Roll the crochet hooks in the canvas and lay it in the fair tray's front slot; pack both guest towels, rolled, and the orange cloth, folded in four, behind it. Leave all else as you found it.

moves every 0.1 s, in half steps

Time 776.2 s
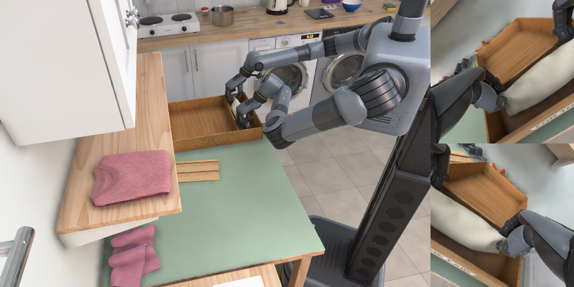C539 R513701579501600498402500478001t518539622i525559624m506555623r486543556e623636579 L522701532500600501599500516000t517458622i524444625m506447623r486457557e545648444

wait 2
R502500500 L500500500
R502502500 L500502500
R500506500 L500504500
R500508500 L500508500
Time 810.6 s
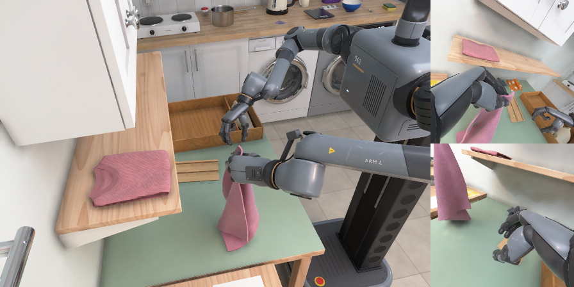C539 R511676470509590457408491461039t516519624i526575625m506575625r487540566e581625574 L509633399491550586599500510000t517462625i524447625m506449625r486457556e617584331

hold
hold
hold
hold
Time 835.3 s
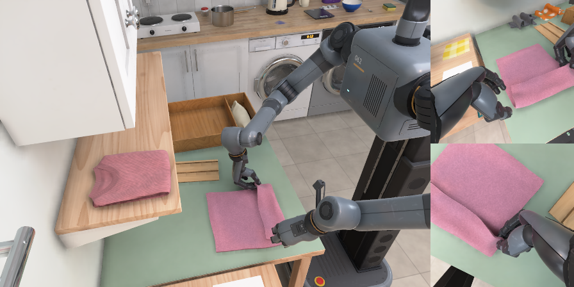C539 R528709445577564501437577488000t517541622i524558625m506555623r486542556e562657521 L546694382512592538597481515042t516482624i526424624m506424624r487460567e619588330

L513492507487504531500t500501500i500499500m500499500
L515496507487502531500t500502500i500498500m500498500
L515500510487500531500
L516502514489500529500t500503500i500498500m500498500
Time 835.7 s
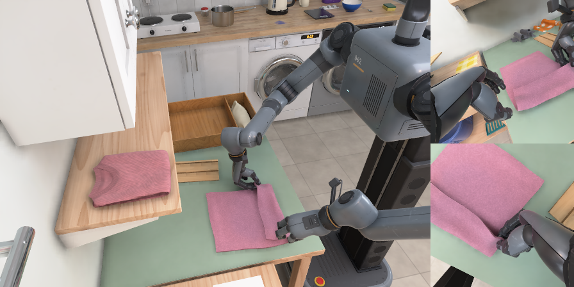C539 R528710445577564501437577488000t517541622i524558625m506555623r486542556e562657521 L548694383490595528599506515046t516484624i526422624m506422625r487460567e628592329

L514500517489500529500t500501500i500499500m500499500
L512500517489500529500t500502500i500498500m500498500
L512502519489498531500i500499500m500499500
L514504521489498531500t501503500i500497500m500498500
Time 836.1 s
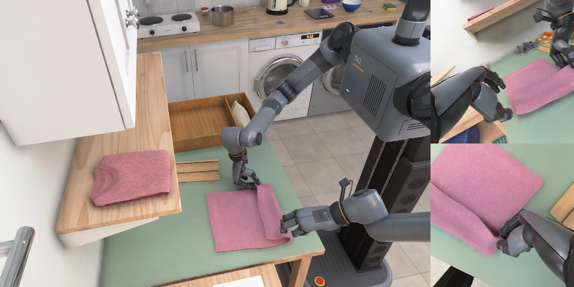C539 R528710445577564500437577488000t517541622i524558625m506555623r486542556e562657521 L550694387468593520594529515050t516486624i527420624m506420625r487460567e628597328

L514504523487498530500t501501500i500499500m500499500
L515506525487498528500t500502500i500498500m500498500
L513508527487498530500t500501500i500499500m500499500e476552500
L513508527489498529500t500503500i500498500m500497500e479560506
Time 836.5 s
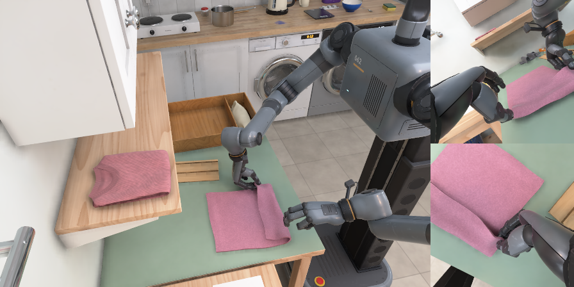C539 R528710445577564501437577488000t517541622i524558625m506555623r486542556e562657521 L553695391450586511587548512053t517488624i527418624m506418625r487460567e625608328

L513508527489498529500t500501500i500499500m500499500e483564510
L513510525489498527500t500502500i500498500m500498500
L511510525488498523500t500501500i500499500m500499500
L508510521490498519500t500502500i500498500m500498500
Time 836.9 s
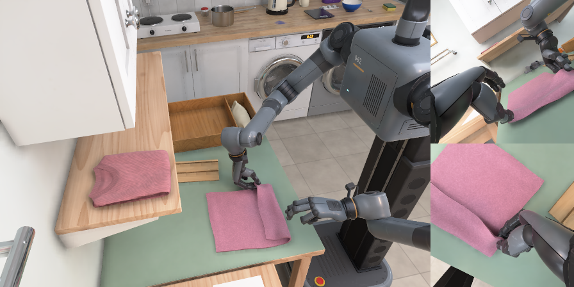C539 R528710445577564501437577488000t517541622i524558625m506555623r486542556e562657521 L555697397432573503573568508057t517490624i527417624m506416624r487460567e622621331

L506508517494500517500
L505506514495500513500
L505504510497500508500
L503504506498500504500
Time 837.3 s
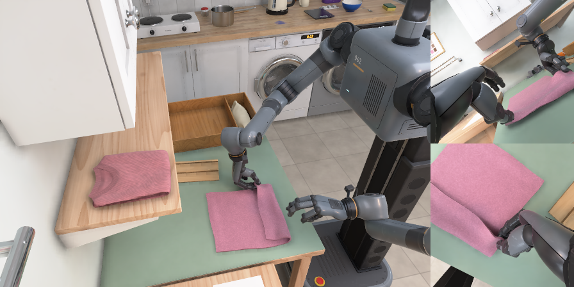C539 R528710445577564501437577488000t517541622i524558625m506555623r486542556e562657521 L556698400426567501567574506059t517491624i527416624m506415624r487460567e621628333

L500502502498500502500
L500500500
hold
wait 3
Rt501511496i499493498m500496499 L500500500500500498500
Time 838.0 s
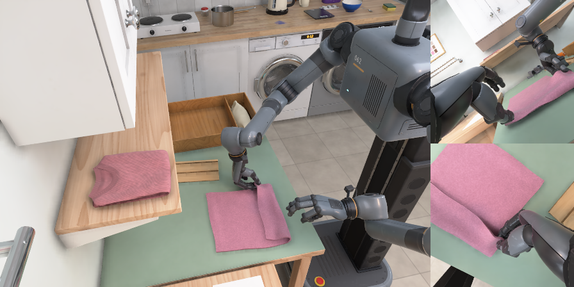C539 R528710445577564501437577488000t517541622i524558625m506555623r486542556e562657521 L556698400425567500567574505059t517491624i527416624m506415624r487460567e621629333

R498500500t501509497i499494498m500497499
Rt501508497i500495498m500498499r500500501 L498500500500500498500
R498498500t500502499i500498499m500499500r500499505 L498500500502500496500t500499500i500501500m500501500
R496496502t500495501i500502500m500504501 L498498500502498496500
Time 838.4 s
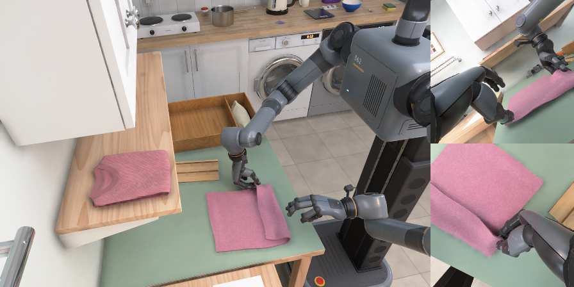C539 R527709445577564501437577488000t517540623i524558624m506556624r487542558e562657521 L555698400427568500568573505059t517491624i527416624m506415624r487460567e621629333

Ri500501500m500503501r500498507 L500498502500498496500
R496498504t499491501i500505500m500507501r500499506 L500500502500500496500m500501500
R496496504t499497500i500501500m500502500 L498500502500500496500t500499500i500501500
R497496506t500494500i500505500m500505500 L496500500499500494500t500497500i500502500m500501500
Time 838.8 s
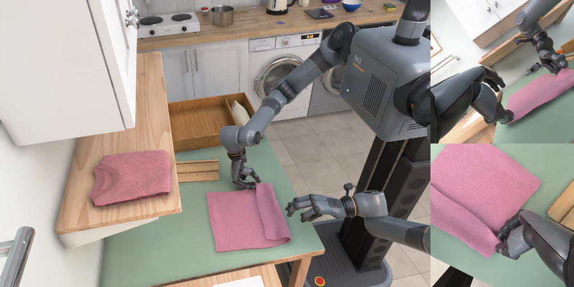C539 R527709446577564500437577488012t517533624i525561624m506561625r487540566e561657521 L555698400429571500570571506057t517490624i527416624m506416625r487460567e621628333

R497496508498500502500t500499500i500501500m500501500r500500501 L496500500501500494500t500499500m500501500
R496494519499500506500t500495500i500505500m500505500 L496500502501498494500i500501500
R495492529499500508500t500499500i500501500m500501500 L496500502501498492500t500499500i500501500m500501500
R494492537499500510500t500495500i501505500m500505500 L496502502501498490500t500497500i500502500m500501500
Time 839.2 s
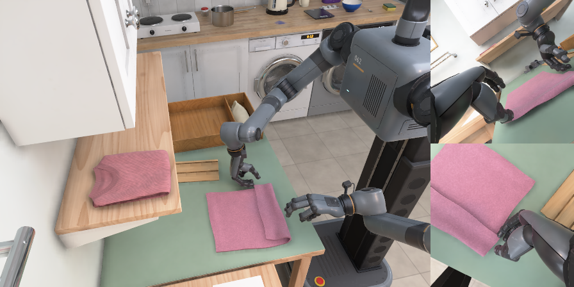C539 R526708450575567500434574488019t517529623i525564624m506565625r487540567e563657525 L555698400433574500574567507055t517489624i527418624m506417625r487460567e621627333

R494490537497500510500t500499500i500501500m500501500 L496502502501498488500t500499500i500501500
R497488526497500514500t500495500i500505500m500504500 L494502501501498488500t500497500i500502500m500502500
R501484512498498520500t500499500i500501500m500501500 L494502501501498488500t499500500i500501500m500501500
R508482501497498526500t500496500i500504500m500504500 L494502501501498488500t500498500m500501500
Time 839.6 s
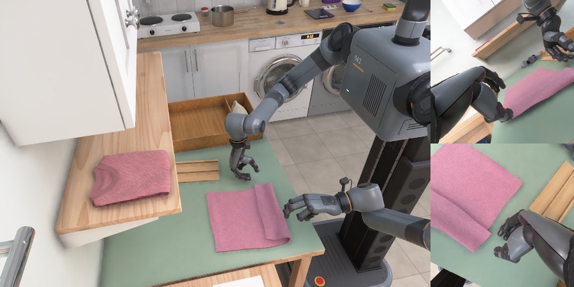C539 R525705456566575499426565486026t517526623i525568624m506568625r487540567e566657533 L554699401440580499580559509050t517486624i527420624m506419625r487460567e620626332

R512478497497498528500t500499500i500501500m500501500 L494502501501498486500t500493499i500503500m500503499r500499498
R516476496497498530500t500497500i500503500m500503500 L494502503501500486500t500499500i500502500m500503500r500499500
R519476494497498530500t500499500i500501500m500501500 L494502503501500486500t500495500i500503500m500503500r500500499
R521478492497498530500t500497500i500503500m500502500 L494504503501498486500t500501500i500500501m500500501r500500501e488492499
